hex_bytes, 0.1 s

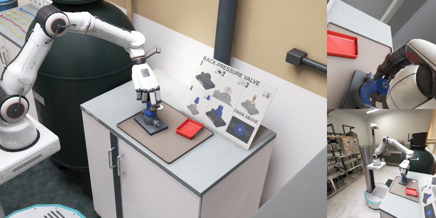R -40 1076 1513, 1 100 1, 40 0 -91, 27, tips 24 43 176, 34 90 177, 8 92 178, -14 60 80, -31 59 72. Camera 2055, 1 59 81, 100 -2 0

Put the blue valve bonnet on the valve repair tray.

7FE7FC7FE7F67F85B5E90800800800800800800800800800800800800800800800
